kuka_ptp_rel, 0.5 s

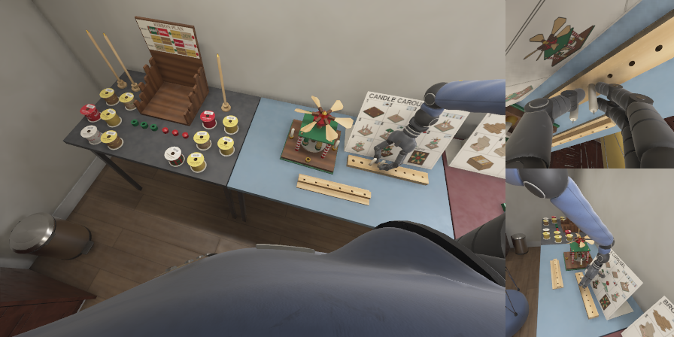R joints 79 68 -122 76 -57 24 -108, 556 -685 49, -21 29 -93, -89 -45 6, 15, tips 0 -19 177, 15 18 178, -15 19 178. Torso joints 894. Base. Camera 121 -19 931, 48 -6 -88, -12 -99 -1

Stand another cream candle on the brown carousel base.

PTP_REL {A1 0.00, A2 -0.03, A3 -0.01, A4 -0.05, A5 0.00, A6 0.03, A7 0.00}
GRIP(3.7)
SET_thumb({thumb_x 0.0, thumb_y 7.1, thumb_z 0.0})
SET_index({index_x 0.0, index_y -6.3, index_z 0.0})
SET_middle({middle_x 0.0, middle_y -6.2, middle_z 0.0})
